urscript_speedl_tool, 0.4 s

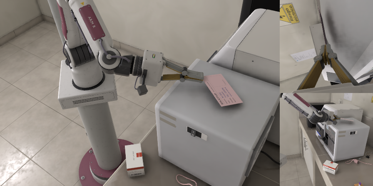R 128 579 643, 97 23 -10, -23 97 2, 0. Camera 1777, -6 70 71, 100 9 0

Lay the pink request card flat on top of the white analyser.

speedl(in_tool([-0.002, 0.010, 0.008, -0.01, 0.00, 0.00]), a=5)
rq_move(255)
